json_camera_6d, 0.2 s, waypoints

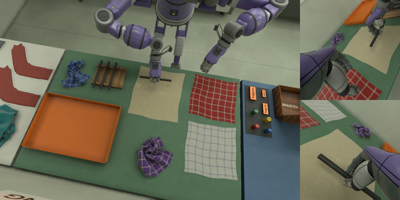R 40 -132 1043, -2 38 93, -6 92 -38, 8, tips 16 34 124, 21 57 125, 4 57 126, -12 56 122. L 319 -198 960, -1 38 92, 65 -70 30, 45, tips 15 -17 124, 21 -77 126, 4 -77 125, -12 -78 122. Base. Camera 971, 2 -38 -93
{"right": {"position": [0.040, -0.132, 1.043], "rotation": [0.998, 0.060, -0.003, -0.057, 0.924, -0.379], "gripper": 0.008, "thumb": [0.016, 0.034, 0.124], "index": [0.021, 0.057, 0.125], "middle": [0.004, 0.057, 0.126], "ring": [-0.012, 0.056, 0.122]}, "left": {"position": [0.319, -0.198, 0.960], "rotation": [-0.757, -0.608, 0.239, 0.653, -0.697, 0.296], "gripper": 0.045, "thumb": [0.015, -0.017, 0.124], "index": [0.021, -0.077, 0.126], "middle": [0.004, -0.077, 0.125], "ring": [-0.012, -0.078, 0.122]}, "base": [0.000, 0.000, 0.000]}

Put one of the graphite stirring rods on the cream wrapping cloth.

{"right": {"position": [0.039, -0.131, 1.043], "rotation": [0.998, 0.060, -0.003, -0.057, 0.924, -0.379], "gripper": 0.000, "thumb": [0.015, 0.047, 0.120], "index": [0.020, 0.051, 0.122], "middle": [0.004, 0.053, 0.124], "ring": [-0.013, 0.054, 0.121]}, "left": {"position": [0.319, -0.198, 0.960], "rotation": [-0.757, -0.608, 0.239, 0.653, -0.697, 0.296], "gripper": 0.045, "thumb": [0.015, -0.017, 0.124], "index": [0.021, -0.076, 0.126], "middle": [0.004, -0.076, 0.125], "ring": [-0.012, -0.078, 0.122]}, "base": [0.000, 0.000, 0.000]}
